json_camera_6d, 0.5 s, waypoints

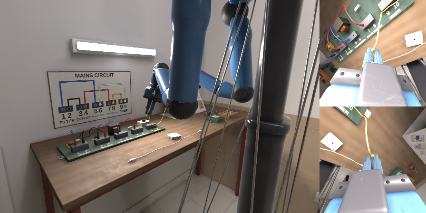R 132 -10 1067, -6 88 47, -2 -47 88, 9. L -57 27 902, -29 89 35, 95 32 -2, 9. Base. Camera 384, 1 -98 -22
{"right": {"position": [0.132, -0.010, 1.067], "rotation": [-0.998, -0.042, -0.045, -0.020, -0.467, 0.884], "gripper": 0.009}, "left": {"position": [-0.057, 0.027, 0.902], "rotation": [0.124, -0.324, 0.938, 0.949, 0.316, -0.016], "gripper": 0.009}, "base": [0.000, 0.000, 0.000]}

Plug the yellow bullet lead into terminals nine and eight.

{"right": {"position": [0.003, 0.023, 1.036], "rotation": [-0.820, -0.556, 0.137, 0.356, -0.307, 0.883], "gripper": 0.000}, "left": {"position": [-0.083, 0.038, 0.952], "rotation": [-0.203, -0.704, 0.681, 0.941, 0.051, 0.334], "gripper": 0.000}, "base": [0.000, 0.000, 0.000]}
